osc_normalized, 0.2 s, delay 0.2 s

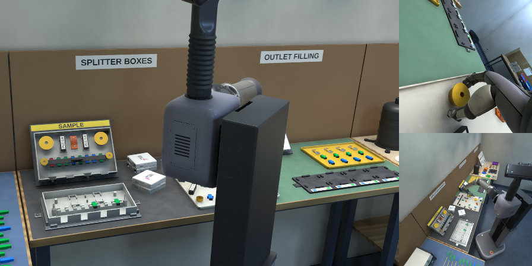R 134 -609 23, 0 0 -100, -98 20 0, 60, tips 13 3 104, 20 76 105, 5 75 105, -8 33 55. Base. Camera -486 1126 857, 40 -85 -36, -89 -44 6

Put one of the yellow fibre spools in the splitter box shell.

[-0.002, -0.002, -0.003, 0.000, 0.000, 0.000, -0.20, 0.000, 0.013, 0.000, 0.000, -0.015, 0.000, 0.000, -0.014, 0.000, 0.000, 0.000, 0.000, 0.000, 0.000, 0.000]
